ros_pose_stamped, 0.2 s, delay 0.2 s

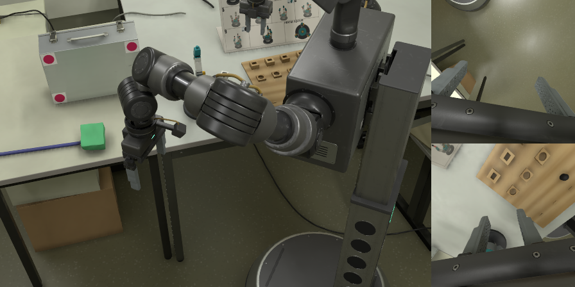R 475 -492 223, 0 0 -100, -100 -6 0, 44. L 359 455 484, 0 0 -100, 0 100 0, 110. Base. Camera -198 1213 1494, 31 -63 -71, -91 -42 -3
right_pose: {position: {x: 0.4745, y: -0.4918, z: 0.2233}, orientation: {x: -0.727, y: 0.686, z: 0.000, w: 0.001}}
right_gripper: {position: 0.0438}
left_pose: {position: {x: 0.3587, y: 0.4552, z: 0.4837}, orientation: {x: 0.000, y: -1.000, z: 0.001, w: 0.000}}
left_gripper: {position: 0.1100}
base: {forward: 0.0000, left: 0.0000, turn_left: 0.000}

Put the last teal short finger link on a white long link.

right_pose: {position: {x: 0.3991, y: -0.5832, z: 0.1941}, orientation: {x: -0.611, y: 0.792, z: 0.001, w: -0.002}}
left_pose: {position: {x: 0.3588, y: 0.4553, z: 0.4834}, orientation: {x: 0.000, y: -1.000, z: 0.000, w: 0.000}}
base: {forward: 0.0001, left: 0.0000, turn_left: 0.000}
